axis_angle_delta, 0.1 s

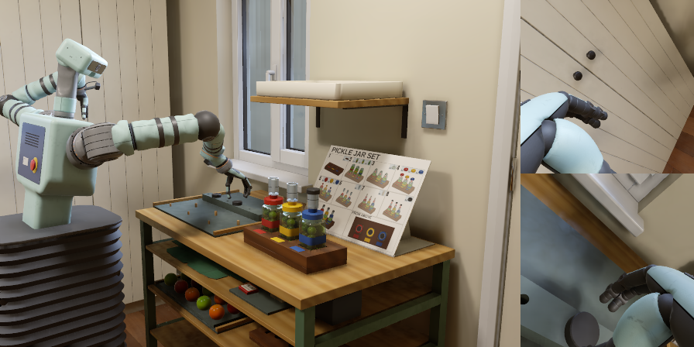R 635 -136 70, 0 -1 -100, 95 -30 0, 50, tips 12 8 104, 20 70 105, 5 70 105. L 305 469 346, 0 -1 -100, -41 -91 1, 81, tips 13 10 103, 18 -89 104, 3 -90 105. Base. Camera -505 -1668 525, 62 76 -19, 77 -63 -1

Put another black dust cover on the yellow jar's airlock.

right position: -0.1 0.0 -1.6; rotation: -0.12 -0.50 0.86 0.1; gripper: 5.0; thumb: 0.0 0.0 0.0; index: 0.0 0.0 0.0; middle: 0.0 0.0 0.0
left position: 0.0 0.0 0.0
base: 0.0 0.0 0.0
